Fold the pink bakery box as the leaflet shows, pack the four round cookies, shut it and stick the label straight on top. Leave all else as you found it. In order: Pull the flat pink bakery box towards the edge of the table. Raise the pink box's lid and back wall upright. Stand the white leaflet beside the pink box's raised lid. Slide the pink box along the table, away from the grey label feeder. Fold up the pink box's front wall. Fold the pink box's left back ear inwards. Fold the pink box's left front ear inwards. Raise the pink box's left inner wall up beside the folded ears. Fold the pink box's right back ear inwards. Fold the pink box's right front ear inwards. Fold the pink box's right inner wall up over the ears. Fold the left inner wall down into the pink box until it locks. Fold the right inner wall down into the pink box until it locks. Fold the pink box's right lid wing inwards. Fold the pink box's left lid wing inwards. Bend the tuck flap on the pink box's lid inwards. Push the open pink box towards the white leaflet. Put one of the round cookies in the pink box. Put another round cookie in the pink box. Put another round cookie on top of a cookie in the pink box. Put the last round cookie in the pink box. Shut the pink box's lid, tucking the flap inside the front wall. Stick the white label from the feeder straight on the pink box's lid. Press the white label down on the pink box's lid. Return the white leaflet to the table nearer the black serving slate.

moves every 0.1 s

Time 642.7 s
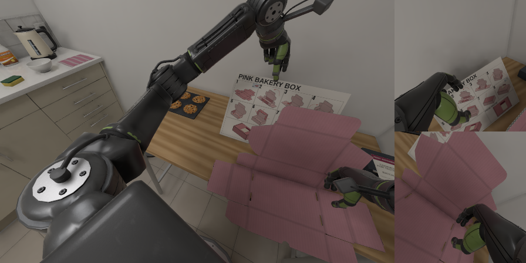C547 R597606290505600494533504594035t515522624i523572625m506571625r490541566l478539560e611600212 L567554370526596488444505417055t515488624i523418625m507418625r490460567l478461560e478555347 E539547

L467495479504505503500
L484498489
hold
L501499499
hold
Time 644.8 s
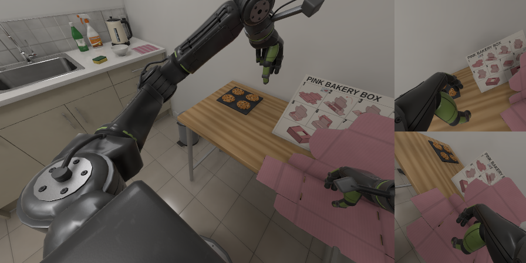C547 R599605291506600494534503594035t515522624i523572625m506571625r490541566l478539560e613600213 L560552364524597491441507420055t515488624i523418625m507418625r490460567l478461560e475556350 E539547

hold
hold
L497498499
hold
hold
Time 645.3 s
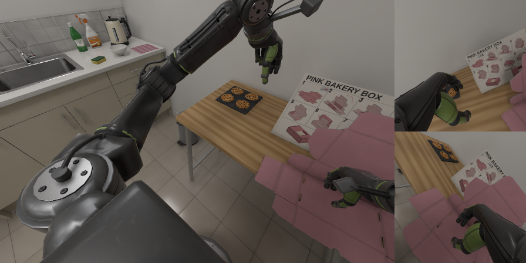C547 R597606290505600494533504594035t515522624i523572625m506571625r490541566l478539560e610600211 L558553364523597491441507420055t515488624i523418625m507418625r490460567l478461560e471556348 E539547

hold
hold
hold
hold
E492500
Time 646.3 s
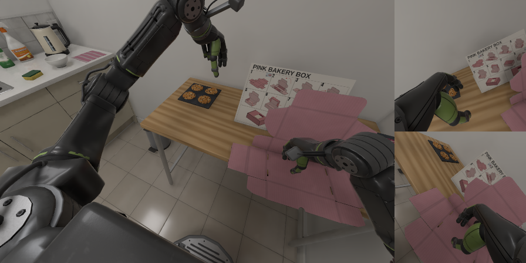C547 R572606319507600496499504600035t515522624i523572625m506571625r490541566l478539560e611600250 L510553375525597499472507404055t515488624i523418625m507418625r490460567l478461560e434555330 E519547

E366501
E381501
E409501
E445501
hold
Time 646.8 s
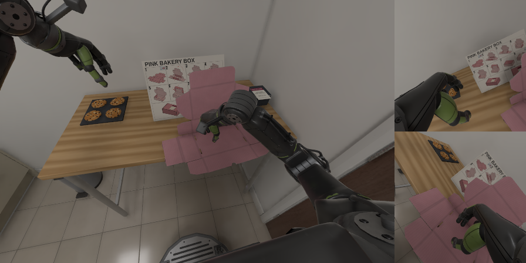C548 R511606343508600501443504582035t515522624i523572625m506571625r490541566l478539560e582600308 L429553355521597513530507405055t515488624i523418625m507418625r490460567l478461560e391555275 E485548

hold
hold
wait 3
Li500499500
Lt516491501i501489500m500496501r500500501
Lt541472494i502471495m500478502r500502514l500500504
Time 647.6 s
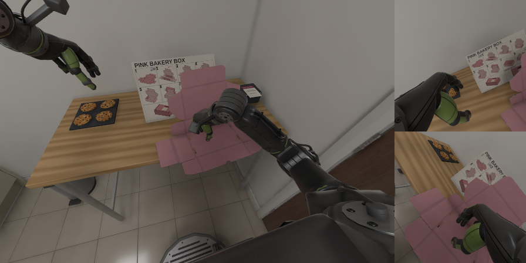C548 R508606343508600501441504580035t515522624i523572625m506571625r490541566l478539560e580600310 L424553352521597514533507406056t518487625i524416625m507417625r490460567l478461560e389555271 E483548

Lt553449479i503450481m499455496r496476546l497492530
Lt538433461i502453475m498441482r493425548l487457544
Lt498430454i501473482m498452476r492395513l480426527
Lt485454468i500490491l484426496
Lt488482487i500494494m499495496r500472486l493461486
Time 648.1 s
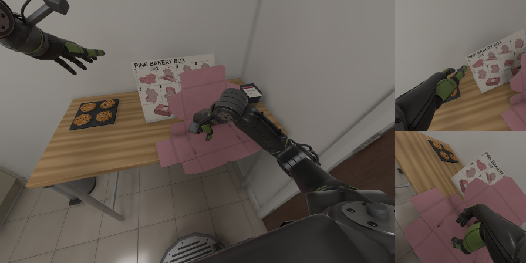C548 R508606343508600501441504580035t515522624i523572625m506571625r490541566l478539560e580600310 L424553352521597514533507406031t563401577i526362602m505350606r482364607l460394599e389555271 E483548

Lt496499501i501499499m500508507r501498498l499485489
Lt497508510i502511510m500553523r502529517l501503503
Lt489514516i503519516m501598499r505577508l507538515
Lt479519515i502523516m501596457r507597468l516576497
Lt478516509m500558441r505570443l517572462
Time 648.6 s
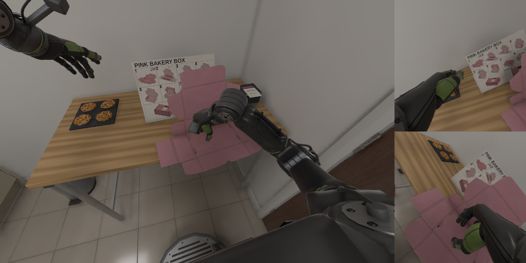C548 R508606343508600501441504580035t515522624i523572625m506571625r490541566l478539560e580600310 L425553352521597514533507406000t548412591i529376614m505446608r488438612l459425605e389555271 E483548

Li500511505m500515460r503524448l520538452
Lt494503499i499508504l508507470
Lt499502501m500500494l500500490
Lt500502501i500503502m500499495r500500498l500500497
Lr499500498e507510507
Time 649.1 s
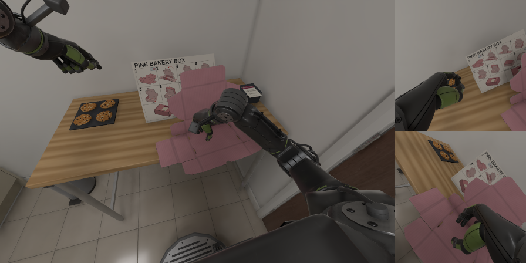C548 R508606343508600501441504580035t515522624i523572625m506571625r490541566l478539560e580600310 L424553352521597514533507406000t533421594i529390621m505461566r491462560l479463557e389555271 E483548

Ll500500498e513519512
L502499499l500500498e517520515
Le519520515
L501499499l500499499e520518515
Le521517514
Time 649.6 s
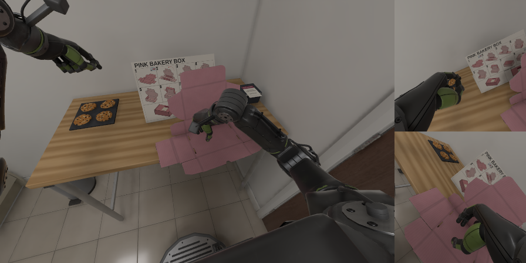C548 R508606343508600501441504580035t515522624i523572625m506571625r490541566l478539560e580600310 L425553352521597514533507406000t533422595i529390622m505460564r490462559l478463555e398566278 E483548

Le521515513
hold
hold
hold
R505503506501493498500 L505518494503507502500e490514488
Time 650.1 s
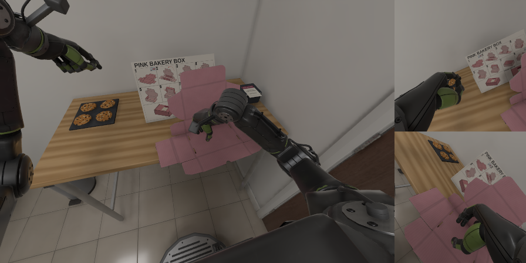C548 R508606343508600501441504580035t515522624i523572625m506571625r490541566l478539560e580600310 L424553352521597514533506406000t533422595i529390622m505460564r490462559l478462555e403569282 E483548

R510507514501486496500 L510539489504514504500e485531477
R512508517501484495500 L511548488505517505500
R511508517502484495500 L511546489505517505500
R512508518502484495500 L511546489505516504500
R512508518501484495500 L512545489505516504500
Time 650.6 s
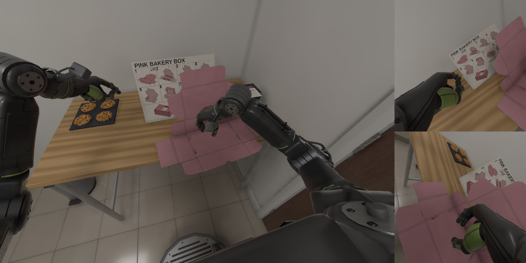C548 R514611352516599507421508560035t515522624i523572625m506571625r490541566l478539560e587596309 L430577348517597517504517402000t533422595i529390622m505460564r490462559l478462555e397589268 E483548

R511508517501484495500 L512545490505516505500
R511508517502484495500 L512545491504516505500
R511508517502483495500 L515544490503514504500
R510508517501483495500 L519542489503510503500
R510508517501484495500 L523540487502506503500
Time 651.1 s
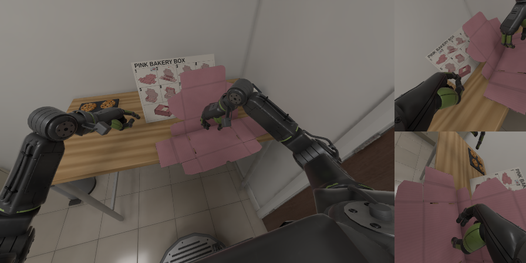C548 R520616363522597515407516533035t515522624i523572625m506571625r490541566l478539560e589593311 L438602343513597520477523406000t533422595i529390622m505460564r490462559l478462555e398603253 E483548

R510508517502484495500 L526538485501503503500
R510508517502484496500 L529538484501501503500
R510508517502484496500 L530537484501500503500
R509511515501486495500 L527536487500500502500
R507514512501488496500 L522534491500500502500
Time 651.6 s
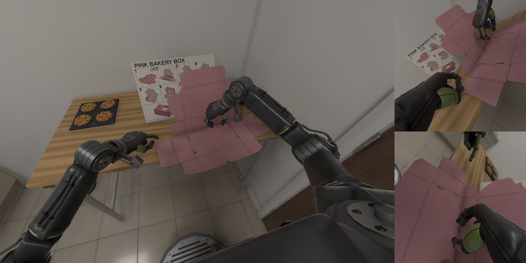C548 R525621373524594524403523506035t515522624i523572625m506571625r490541566l478539560e588590313 L452623336508597521473523406000t533422595i529390622m505460564r490462559l478462555e405614244 E483548

R504518508501492498500 L516532497
R502520504501495498500 L511529501
R501520501 L506525502
R500518500 L502520502
R499516498 L501516501
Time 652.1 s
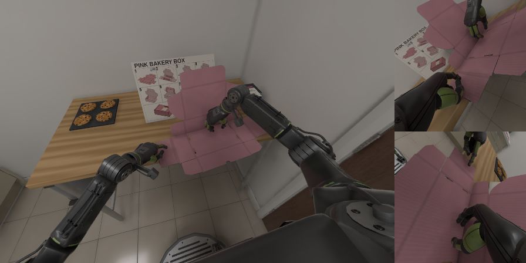C548 R526632376525593526404526497035t515522624i523572625m506571625r490541566l478539560e586593312 L458638337507597521473522406000t533422595i529390622m505460564r490462559l478462555e410619240 E483548

R499512498 L500512500
R500506499 L500507499
hold
L499503499499500501500
Ri501502501
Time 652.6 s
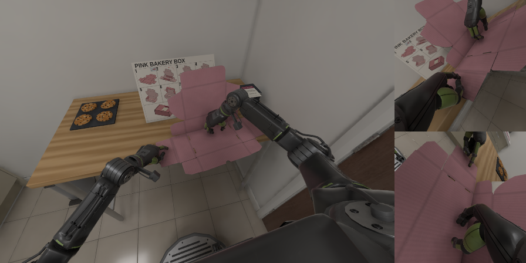C548 R526635376524593527403526497034t515522624i523570624m506571625r490541566l478539560e586594312 L458641337507597523473524407000t533422595i529388621m505460564r490462559l478462555e411620240 E483548

R500502499 L498502500
R495502496500501500500 L492502499i499503501
R488502493500502500500i501504501 L484502497498501501500
R481502490500502499500 L477502496498502501500i498504501
R477501488499502499500i501507502 L472501495499502501500i498506502
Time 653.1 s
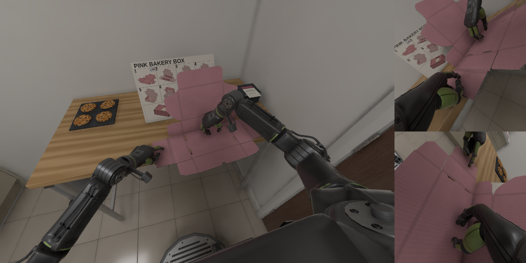C548 R520635374525593526403526500032t515522624i523567624m506571625r490541566l478539560e584595312 L451641336508597522470523408000t533422595i530386619m505460564r490462559l478462555e406618238 E483548

R475501487499503499500i502509502 L470501494499502501500i498507502
R474502487500503500500i502509502 L469501494499503500500i497506502
R474502486500503500500i502510502 L468501495499503500500i497506502
R474502486500503499500 L468501495498502501500
R474502487500503499500i501511502 L468501495498502501500i498506503
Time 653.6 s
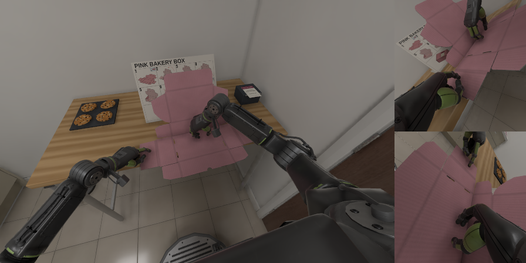C548 R507635368526593525404526505033t515522624i524569625m506571625r490541566l478539560e577598314 L436641334509597522465523409000t533422595i529387620m505460564r490462559l478462555e396610232 E483548

R475503487499503500500 L469502495499502501500
R476503487499503500500i501511501 L471502495499502501500i498507503
R477503487500502499500i502511501 L473501495499502500500i497509503
R480503489500502499500i502512501 L475501495499502500500i497510504
R483503491 L479502496498502501500i497510504
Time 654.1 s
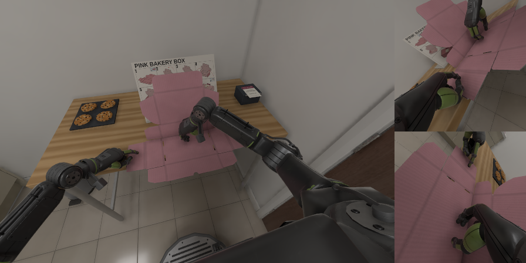C548 R495635362527593524404525510034t515522624i523571626m506571625r490541566l478539560e569600315 L423641332510597522461524411000t533422595i529388621m505460564r490462559l478462555e388603228 E483548

R490504493i502511501 L487502497
R497504496 Li498510503
Ri503511501
hold
L498502498499499501500i498510503
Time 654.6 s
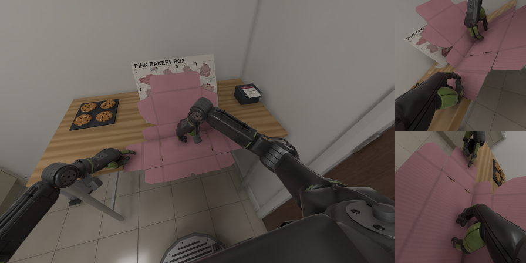C548 R493635361527593524404525510034t515522624i524571625m506571625r490541566l478539560e567600315 L421641332510597522460524411000t533422595i529389621m505460564r490462559l478462555e387602227 E483548

L500497494500499500500
L503492490502500500500
L510490485503500499500
Ri502512501 L517491481505500498500i500499500
L525495477506501497500i501493498
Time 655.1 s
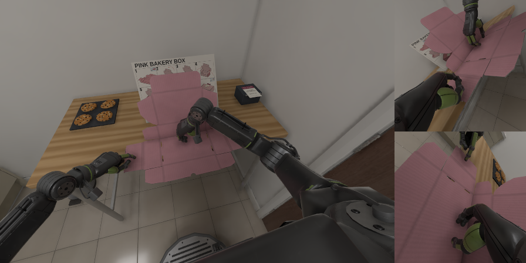C548 R493635361527593524404525510034t515522624i524571625m506571625r490541566l478539560e567600315 L427638325513595528461531413000t533422595i527397624m505460564r490462559l478462555e386601220 E483548

L532500473507501496500i502492498
Ri503512501 L537503469508501496500
L540503468508501496500
Ri503512501 L541504469508502496500
Ri503512501 L541505470509502495500
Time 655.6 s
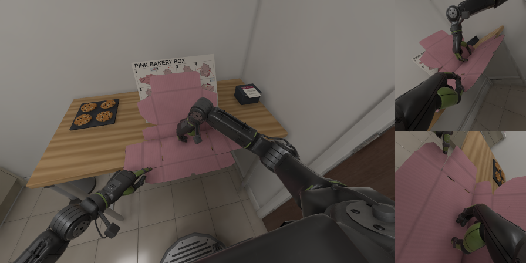C548 R493635362527593524404525510034t515522624i524572625m506571625r490541566l478539560e567600315 L448640309520589542462546420000t533422595i529390622m505460564r490462559l478462555e394607204 E483548

L542505473509503495500
L543505475509504495500
L541508479510504494500
L536512482511504494500
L527518486512504493500
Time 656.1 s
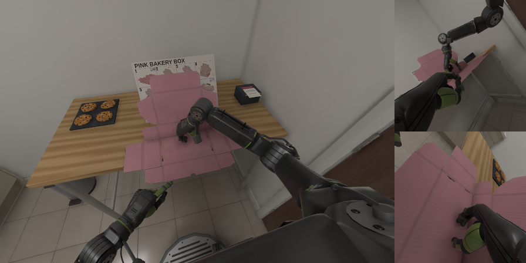C548 R493635362527593524404525510035t515522624i524572625m506571625r490541566l478539560e567600315 L469644299532576556462565434000t533422595i529390622m505460564r490462559l478462555e407613191 E483548

R499504497499500499500i502511502 L518523491513503492500
L512526500513501492500
L512527508513500492500
L517525518513500492500
L522520523511500493500
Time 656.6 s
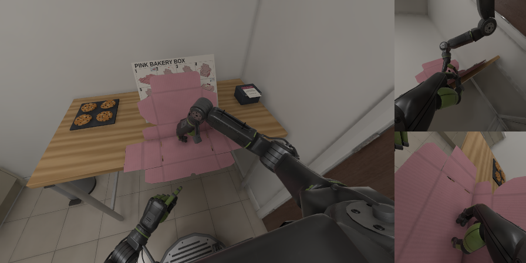C548 R493635362527593524404525510034t515522624i524571626m506571625r490541566l478539560e567600315 L479658303543555572472584453000t533422595i529390622m505460564r490462559l478462555e411619200 E483548

L516511516506500496500
hold
hold
Ri502512501
hold
hold
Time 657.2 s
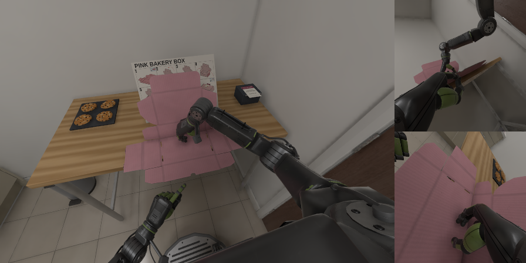C548 R493635362527593524404525510034t515522624i524571626m506571625r490541566l478539560e566600315 L481659306544552573474586455000t533422595i529390622m505460564r490462559l478462555e415623205 E483548

L499500501
R500504498 L498501501
Ri503513500
L500500500
hold
L500499500
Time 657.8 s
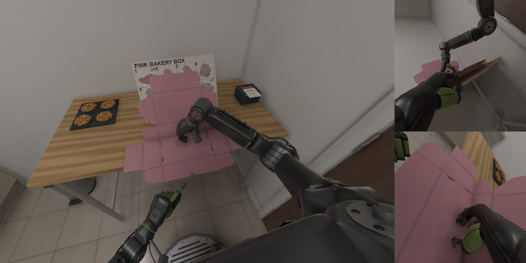C548 R493635362527593523404525510035t515522624i524572625m506571625r490541566l478539560e566600315 L481660306544552573474586455000t533422595i529390622m505460564r490462559l478462555e415623206 E483548

Ri502512501 L501497504
L503493513
Ri502511502 L504488517500500501500
L502483514498500502500
L500479508496500502500
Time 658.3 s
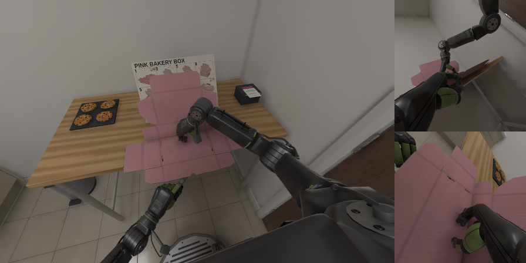C548 R493635362527593523404525510035t515522624i524572625m506571625r490541566l478539560e566600315 L482654313543554572472584453000t533422595i530391622m505460564r490462559l478462555e415624209 E483548

L499475504494500503500i500499499
L498473504493500504500i499498499
Ri502511501 L496472506493500504500i499497499
L495473510492500504500i498495498
L495475514492499504500
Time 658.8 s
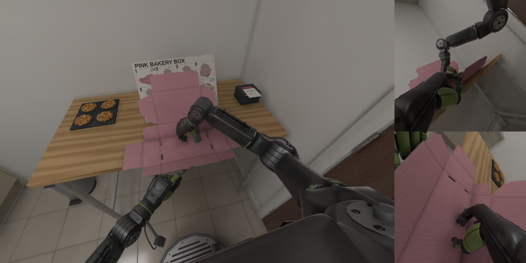C548 R493634362526593524404525510034t515522624i523571625m506571625r490541566l478539560e566600316 L480642316539566564466575443000t533422595i530394623m505460564r490462559l478462555e413622207 E483548

L494478517493499504500
Ri503512501 L494481519493500504500i498494498
L493485521493500504500i498494498e502504522
L493488522493499504500i498493497e503504524
R501506497i504511501 L493491522493499504500i498492497e501502526
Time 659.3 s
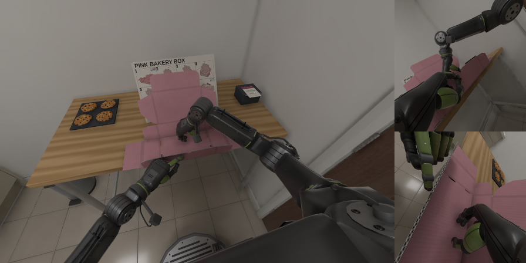C548 R493634362527593524404525511035t515522624i523572625m506571625r490541566l478539560e566600315 L477634325533577555460564434000t533422595i529394623m505460564r490462559l478462555e414624216 E483548

L493495522493499503500i498491496e500500526
L494498520494499503500e500499524
Ri503508501 L495501517495500503500i498492497e501499521
Ri503507501 L495503514494500503500e501499518
Ri502507501 L496504512494499503500i498495498e501499516
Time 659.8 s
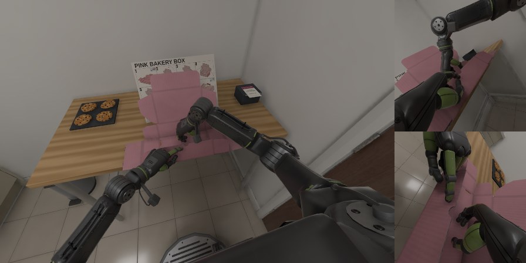C548 R493634362527593524404525511036t515522624i524574626m506571625r490541566l478539560e567600315 L474635333528584546456554428000t533422595i529386619m505460564r490462559l478462555e413623228 E483548

Ri502506501 L496505510495499504500
L496506510495499504500
Ri502505501 L497505509495499503500i497501501
Li497502502
Li496502502
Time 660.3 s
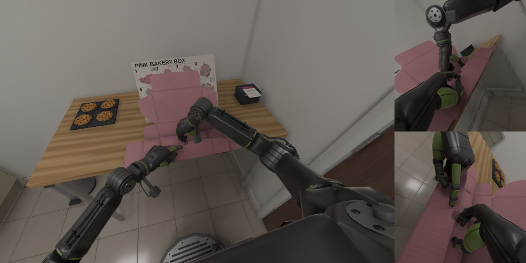C548 R493634362527593524404525511035t515522624i524574626m506571625r490541566l478539560e567600315 L473636336525588541454548425000t533422595i530385620m505460564r490462559l478462555e413622235 E483548

Ri502504501 Li496502501
Li496501500
Ri502503501
Li496503501
Ri502503500 Li496505502
hold
Ri502503500 Li495506502
Ri501502500 Li495506503
Li495506503
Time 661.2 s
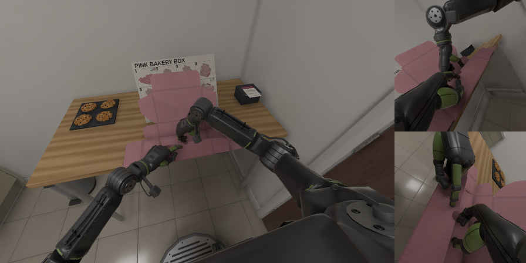C548 R493634362527593524404525510035t515522624i524573625m506571625r490541566l478539560e566600315 L473636336525588541454548425000t533422595i529386620m505460564r490462559l478462555e413622235 E483548

Li496507503
Ri501501501 Li496508503
L498504502
L497506503497499502500i496509503
Ri502501500 L496507505496500503500i496510503
L495508505495500503500
Ri502500500 L495509506494500503500i495511504
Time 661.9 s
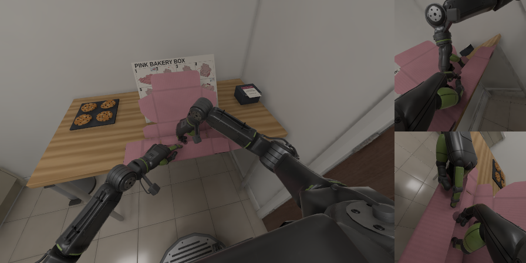C548 R493634362527593524404525510035t515522624i524572625m506571625r490541566l478539560e566600315 L473636338525588540453547425000t533422595i530388620m505460564r490462559l478462555e412621237 E483548

L495510506494500503500
Ri501501501 L495510506495499504500
Li493512504
Ri500502501 Li492513504
Li492514504
hold
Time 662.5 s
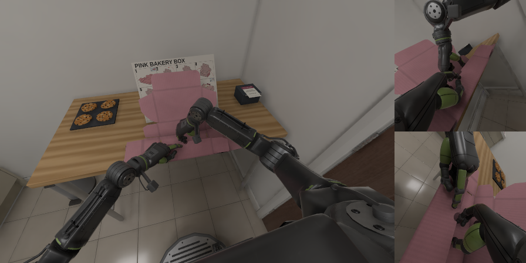C548 R493634362527593524404525510034t515522624i524571626m506571625r490541566l478539560e566600316 L472636339525589537451545426000t533422595i531388620m505460564r490462559l478462555e410620240 E483548

L497510503495498503500i492514505
Ri501502500 Li492515505
Li492515505
Li492515504
Li491516504
hold
L495508499498498501500
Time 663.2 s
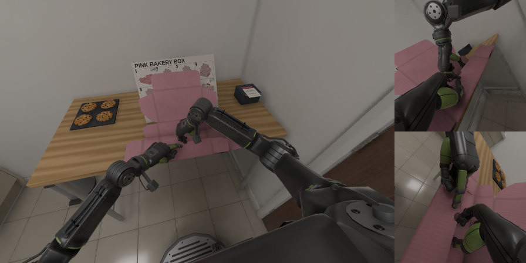C548 R493635362527593524404525510034t515522624i524572625m506571625r490541566l478539560e566600316 L472636339525590537450545426000t533422595i529389621m505460564r490462559l478462555e410620240 E483548

L494502491504498497500i492516505
L494496483508498495500
L497494477508499494500
Ri500503501 L499496473508499494500i497504501
Ri500504501 L500501470507499495500i498500499
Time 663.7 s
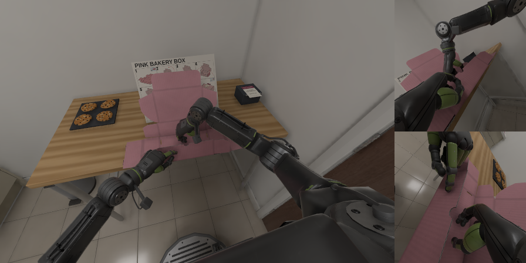C548 R493635361527594523404525510034t515522624i524570625m506571625r490541566l478539560e567600315 L471634329533581549456559433000t533422595i521404626m505460564r490462559l478462555e407620225 E483548

L498505469506499496500i502498499
Ri500505501 L493508469505499497500i505491498
L484508470503500498500i506490498
L474506471501500498500i506490497
R503501501500501499500 L465503471i504494498
